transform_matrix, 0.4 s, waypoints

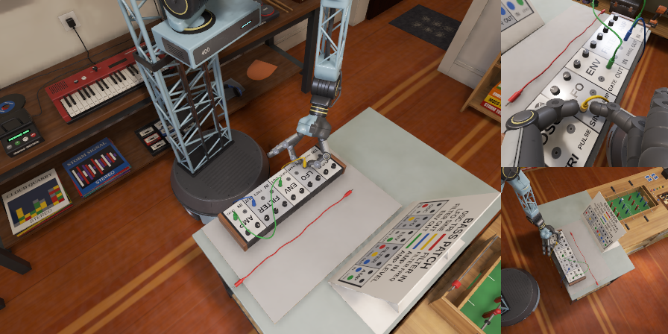R 613 -52 880, 24 -64 -73, -94 -35 1, 16, tips 0 -21 158, 30 121 160, 0 18 160, -30 125 157. Base. Camera 941 -616 1787, -42 39 -82, 74 67 -6
matrix: 0.264 -0.935 0.235 0.613 -0.682 -0.353 -0.640 -0.052 0.682 0.009 -0.731 0.880; gripper: 0.016; thumb: 0.000 -0.021 0.158; index: 0.030 0.121 0.160; middle: 0.000 0.018 0.160; ring: -0.030 0.125 0.157
base: 0.000 0.000 0.000

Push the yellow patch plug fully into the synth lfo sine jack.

gripper: 0.004; thumb: 0.000 -0.016 0.158; index: 0.030 0.125 0.157; middle: 0.000 0.011 0.160; ring: -0.030 0.124 0.157
